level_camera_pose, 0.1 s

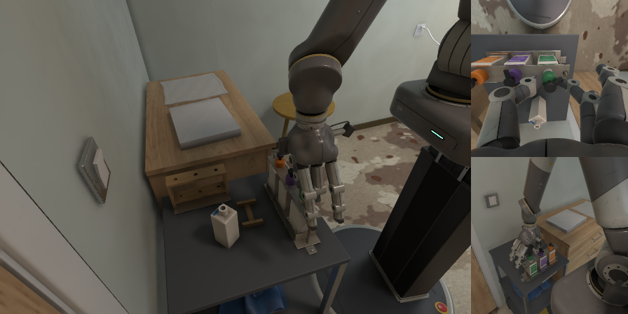R 137 442 423, 4 100 -6, 21 -7 -97, 24, tips 0 -25 175, 30 95 176, 0 22 178, -30 96 176. Base. Camera 1461, -4 62 78, 100 7 0
R534611356504600494521493403024t500500500i500500500m500500500r500500500 B500500500

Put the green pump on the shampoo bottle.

R534611356503600493521493403010t500507498m500490497
